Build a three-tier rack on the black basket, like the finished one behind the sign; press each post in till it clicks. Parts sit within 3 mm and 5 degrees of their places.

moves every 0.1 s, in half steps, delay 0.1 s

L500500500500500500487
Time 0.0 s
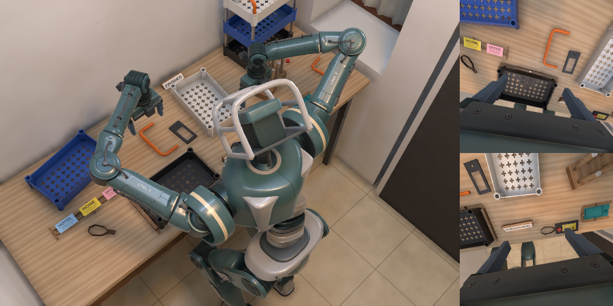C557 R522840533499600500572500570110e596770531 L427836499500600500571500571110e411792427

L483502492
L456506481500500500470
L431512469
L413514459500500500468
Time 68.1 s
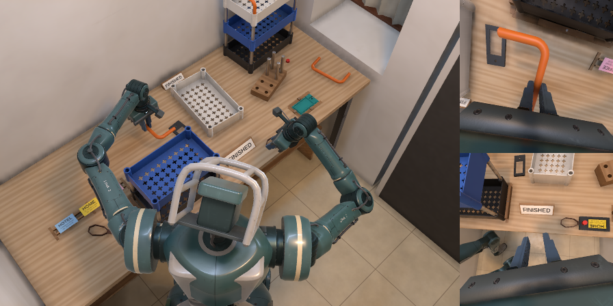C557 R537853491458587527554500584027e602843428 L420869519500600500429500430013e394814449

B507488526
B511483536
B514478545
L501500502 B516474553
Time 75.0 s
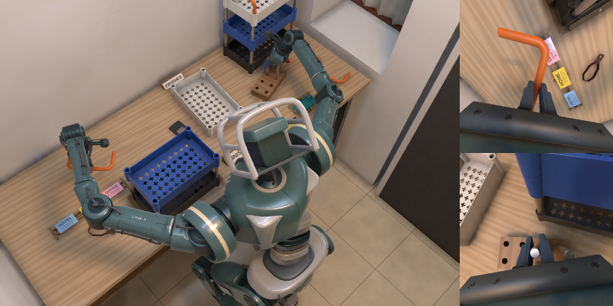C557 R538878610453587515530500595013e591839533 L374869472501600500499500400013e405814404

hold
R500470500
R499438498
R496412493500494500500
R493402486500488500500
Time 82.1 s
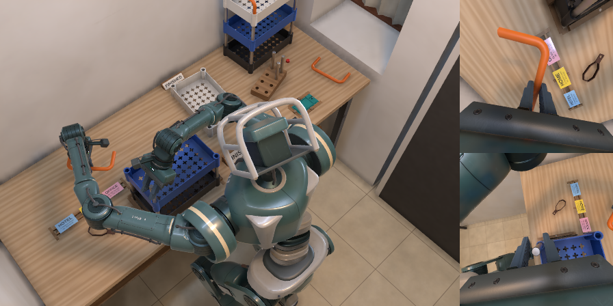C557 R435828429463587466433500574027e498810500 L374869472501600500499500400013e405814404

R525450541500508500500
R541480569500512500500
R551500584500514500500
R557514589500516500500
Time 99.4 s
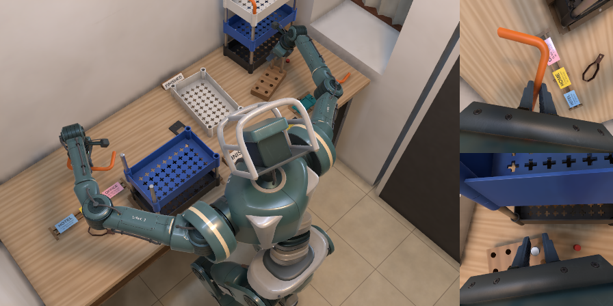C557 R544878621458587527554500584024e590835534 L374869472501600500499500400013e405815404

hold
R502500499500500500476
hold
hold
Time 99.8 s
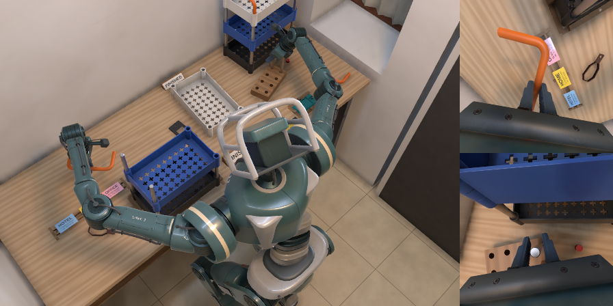C557 R544878620458587527554500584017e590835534 L374869472501600500499500400013e405815404

hold
hold
hold
R498470501
R499442498500498500500
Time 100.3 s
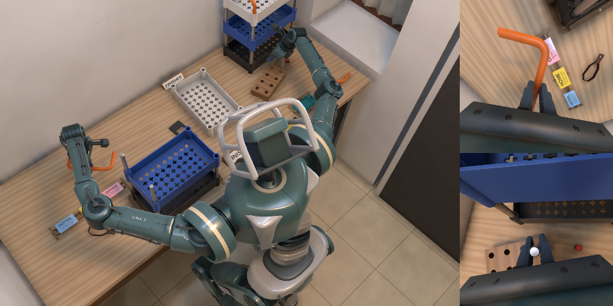C557 R544878620458587527554501584013e590834534 L374869472501600500499500400013e405815404

R493430478500490500500e519470499
R483436456500484500500e533476492
R472446432500480500500
R464460413500476500500
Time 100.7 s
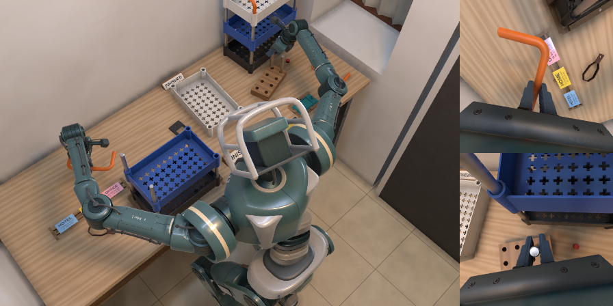C557 R542863614456587524547500588013e596830533 L374869472501600500499500400013e405815404

R461466406500474500500
R462468403498474501500
R461470401498476501500
R461470401498476501500
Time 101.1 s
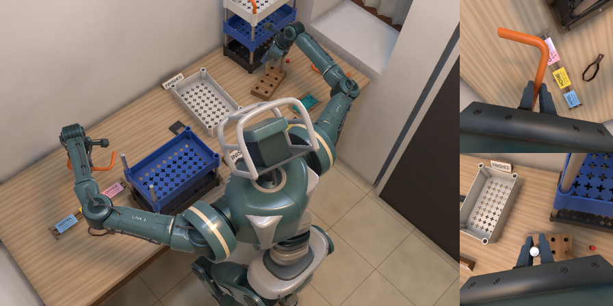C557 R533856593453587515530499595013e606827528 L374869472501600500499500400013e405815404

R460470404498476501500
R460470404498476501500
R462470403498474501500
R462470403498474501500
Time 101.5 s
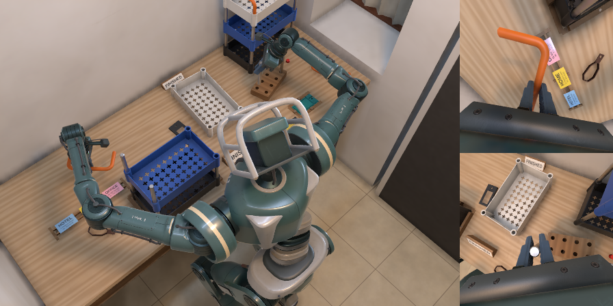C557 R524849572451587506513500599013e609824526 L374869472501600500499500400013e405815404

R460470404498476501500
R460468404500476500500
R460468404500476500500e482500512
R463470405500476500500
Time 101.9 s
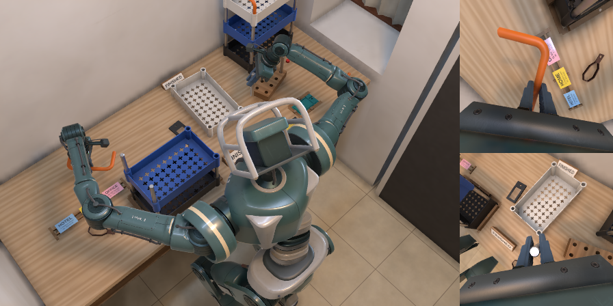C557 R516843551450587497494500600013e607824528 L374869472501600500499500400013e405814404

R463470405498476501500
R460470404498476501500
R460470404500474500500
R463470405500474500500
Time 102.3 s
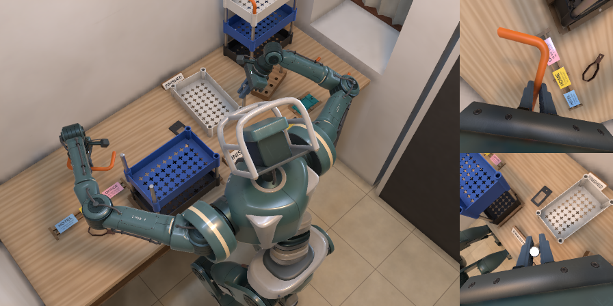C557 R507836530452587488476500597013e597827533 L374869472500600500499500400013e405814404

R463470405498476501500
R463470405498476501500
R463470405500476500500
R463470405500476500500
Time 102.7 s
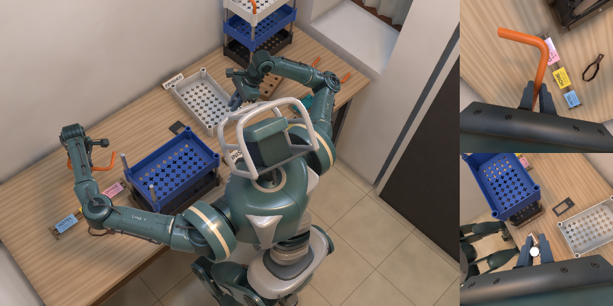C557 R499830509455587479458500591013e579827539 L374869472500600500499500400013e405814404

R463470405500476500500
R463470405498476501500
R463474405498476501500
R465482408500478500500
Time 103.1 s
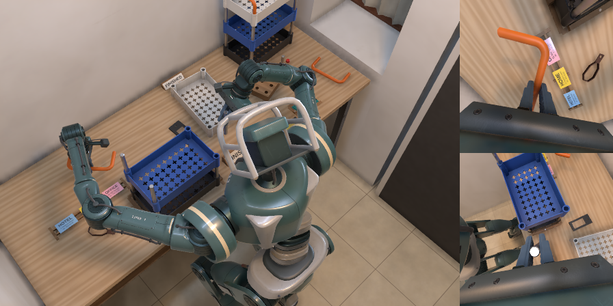C557 R491824488459587471443500582013e556822540 L374869472501600500499500400013e405814404

R473498427500482500500
R481516450498486501500
R492520477498492501500
R498514494
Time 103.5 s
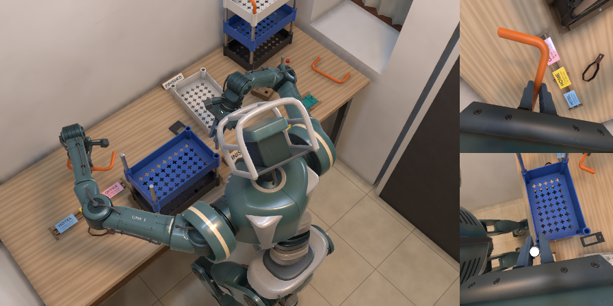C557 R486824474463587466433500574013e545821538 L374869472501600500499500400013e405814404

hold
hold
hold
R499512498
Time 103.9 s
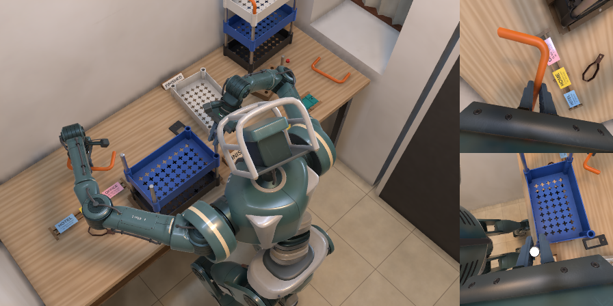C557 R486826473463587466433500574013e546822538 L374869472501600500499500400013e405814404

R501526497
R502532499
R500530500
R500530500
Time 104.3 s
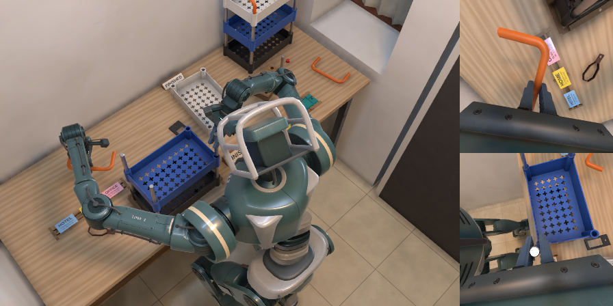C557 R486831473463587466433500574013e547826538 L374869472501600500499500400013e405814404

R500534500
R500534500
R500532500
R500530500
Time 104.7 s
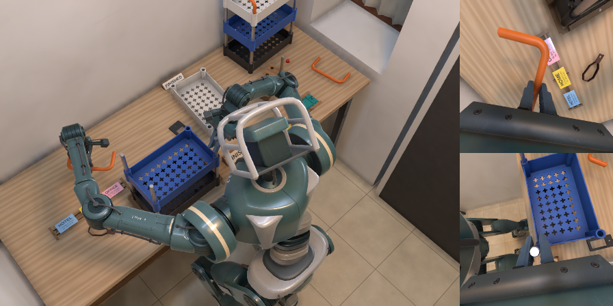C557 R485836473462586466433500574013e549829538 L374869472500600500499500400013e405814404

hold
hold
R500510500
R500504500501498497514
R500502500
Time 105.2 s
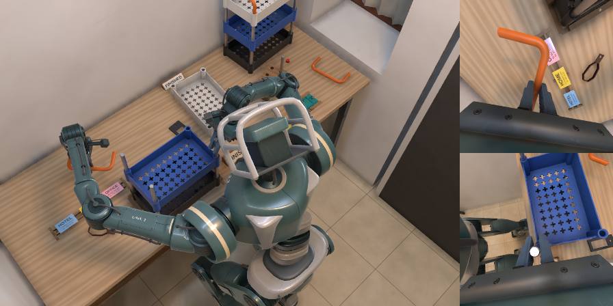C557 R485837473463586466433500574014e549830538 L374869472501600500499500400013e405815404

R499498498500500500500
hold
R500494500
R500470500
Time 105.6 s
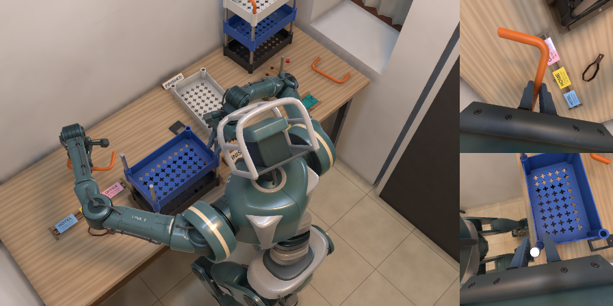C557 R485837473463587466432500574027e549829538 L374869472501600500499500400013e405814404

R500442500
R501426504500502500500
R505426511500506500500
R518450538500510500500
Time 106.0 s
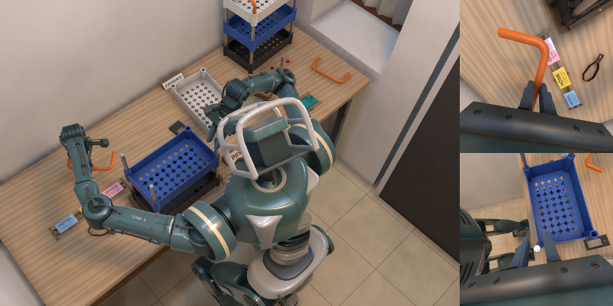C557 R486824474463587467433500575027e545820538 L374869472501600500499500400013e405814404

R531480568500514500500
R542506588500518500500
R543520594500520500500
R544526595500520500500e613524499
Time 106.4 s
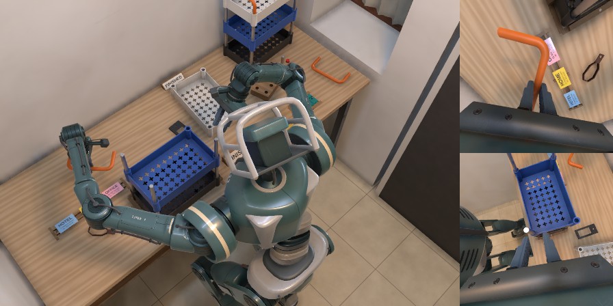C557 R493821489459586471442500582027e563823540 L374869472501600500499500400013e405814404

R545528597500520500500
R547526596500520500500
R546526594502520499500
R544526595502520499500
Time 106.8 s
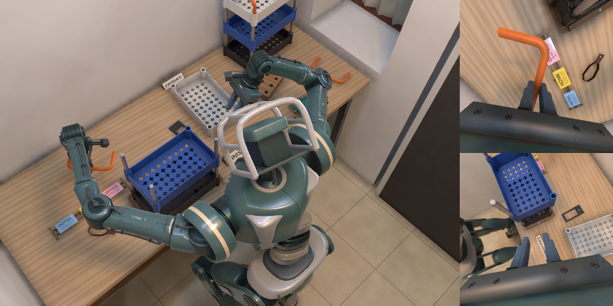C557 R503827510455586477455500589027e587826537 L374869472501600500499500400013e405814404

R544528595500520500500
R545528597500520500500
R544526595500520500500
R546526594499520498500
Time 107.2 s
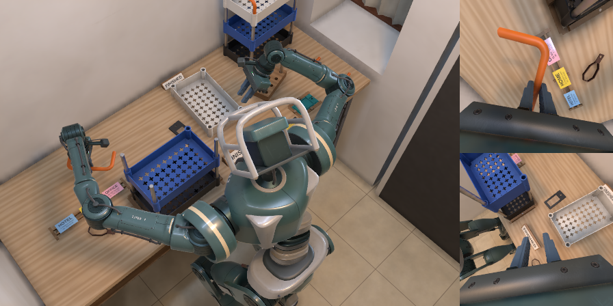C557 R513832531452586484469500595027e604825530 L374869472501600500499500400013e405814404

R547526596501520497500
R545526597502520499500
R544528595500520500500
R546528594500520500500
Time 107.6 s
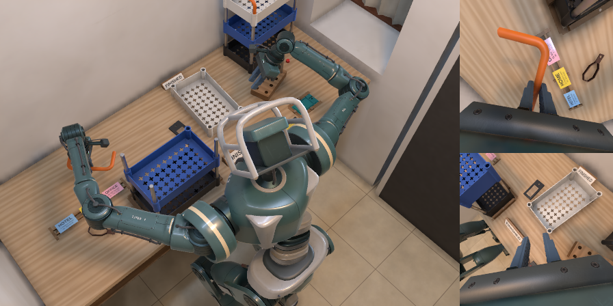C557 R523838552451587491484500599027e611822525 L374869472501600500499500400013e405814404

R547526596502520499500
R545526597502522499500
R544528595500522500500
R544528595500520500500
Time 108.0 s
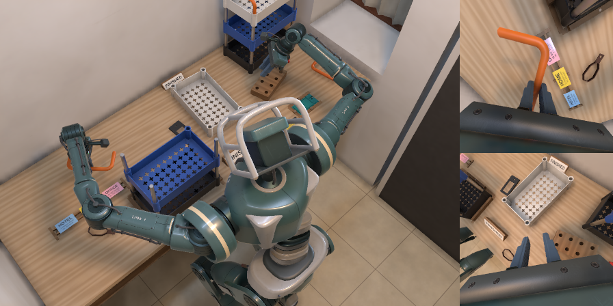C557 R533844573450587499499500600027e611823525 L374869472501600500499500400013e405814404

R544526595502520499500
R544526595502520499500e472508519
R544526595502520499500e464510522
R545526597502520499500e455510525
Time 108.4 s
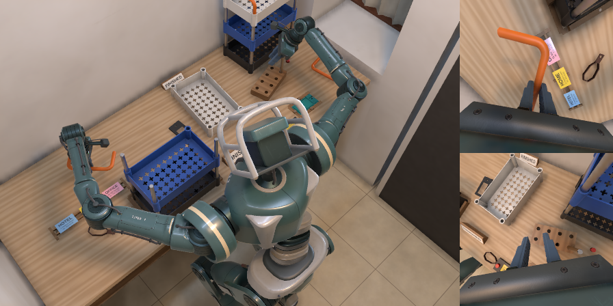C557 R544850594450587507514500599027e605826529 L374869472501600500499500400013e405814404

R542532592500520500500e447510525
R533540574502518499500
R522546550502514499500
R509534528502510499500
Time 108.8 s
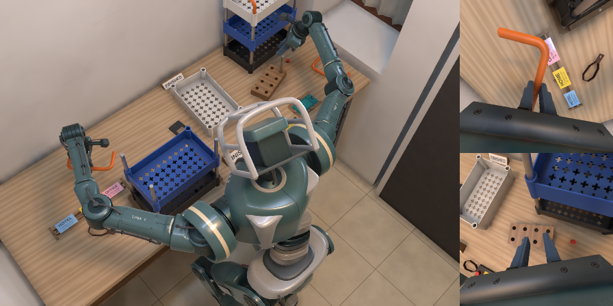C557 R553858611452587513527501596027e596828533 L374869472500600500499500400013e405814404

R502518511
hold
hold
hold
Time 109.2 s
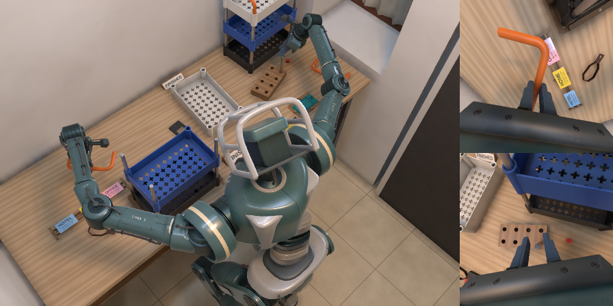C557 R554861614453587515530500595027e595828534 L374869472501600500499500400013e405814404

R499522498
R502544499
R500556500
R500558500
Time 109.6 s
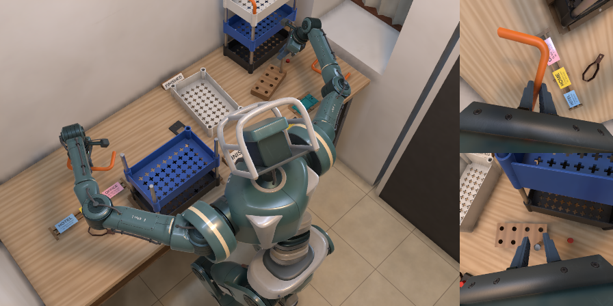C557 R554869614453587515530500595027e596831533 L374869472501600500499500400013e405814404

R499554498
R500544500
R500524500
hold
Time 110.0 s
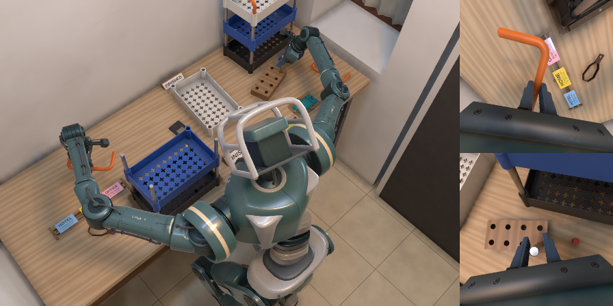C557 R554878614453587515530500595027e595834532 L374869472501600500499500400013e405814404

hold
R500500500500500500473
hold
hold
hold
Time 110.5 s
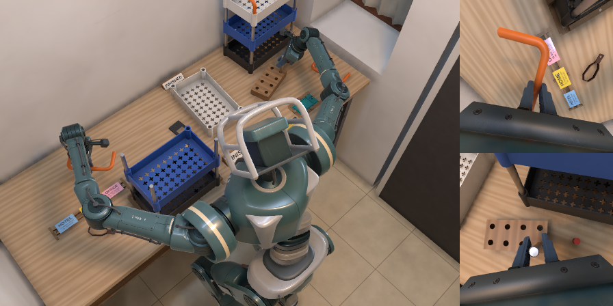C557 R554878614453587515530500595014e595834532 L374869472501600500499500400013e405814404

hold
hold
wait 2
R500472500
R498442497500498500500
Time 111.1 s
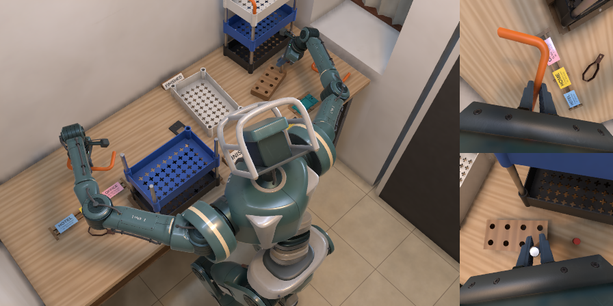C557 R553876614453587515530500595013e596834532 L374869472501600500499500400013e405814404

R485428481500492500500
R470434462500486500500
R453444445498482501500
R441456429498480501500e527488489
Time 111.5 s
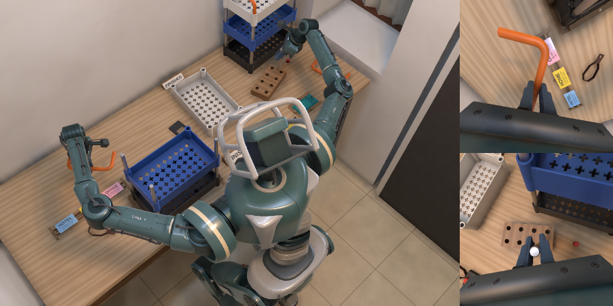C557 R549863608452587512523499597013e598831532 L374869472501600500499500400013e405814404

R435464423500478500500
R432468420500478500500
R432468420498478501500
R435468421498480501500
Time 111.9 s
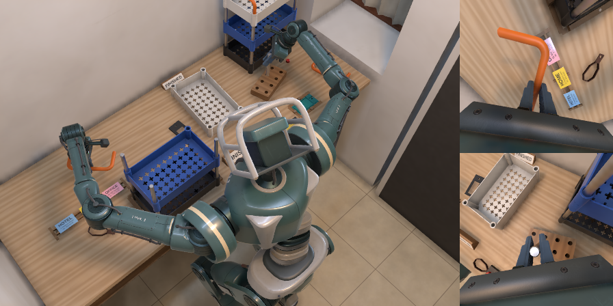C557 R533855589451587503506500600013e602829530 L374869472501600500499500400013e405815404

R433466422499480503500
R433468422499478503500
R433468422500478500500
R433466422500480500500
